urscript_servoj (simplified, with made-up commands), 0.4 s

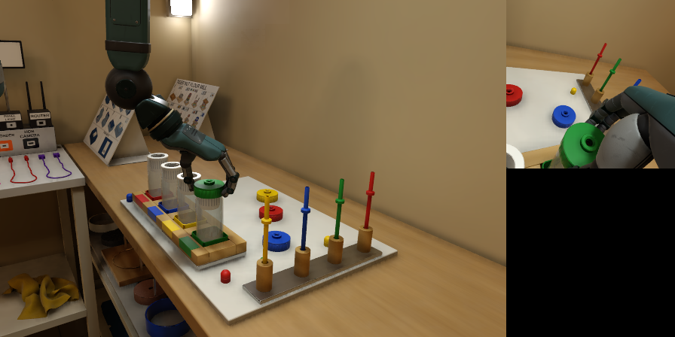R joints 24 49 134 -44 25, 466 -152 157, 21 19 -96, 72 -69 2, 53, tips 15 12 125, 21 80 126, 4 80 125. Torso joints 829. Base. Camera 137 -797 418, 53 80 -30, 84 -55 2
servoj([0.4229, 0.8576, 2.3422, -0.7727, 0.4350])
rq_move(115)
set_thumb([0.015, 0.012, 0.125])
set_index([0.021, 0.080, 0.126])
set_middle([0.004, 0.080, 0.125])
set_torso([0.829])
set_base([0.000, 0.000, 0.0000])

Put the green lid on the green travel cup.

servoj([0.4480, 1.0221, 2.3933, -1.1823, 0.9338])
rq_move(154)
set_thumb([0.017, 0.032, 0.122])
set_index([0.020, 0.068, 0.124])
set_middle([0.004, 0.073, 0.124])
set_base([0.000, 0.000, 0.0001])
